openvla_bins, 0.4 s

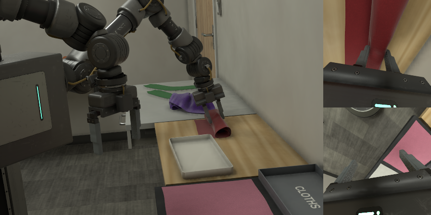R -100 77 1050, 7 97 25, 65 -24 73, 110. L 207 40 1746, 33 91 25, 94 -33 -3, 39. Base. Camera 532, -7 -97 -25

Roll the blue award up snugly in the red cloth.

128 128 128 128 128 128 255 128 130 128 133 154 28 3 128 128 128
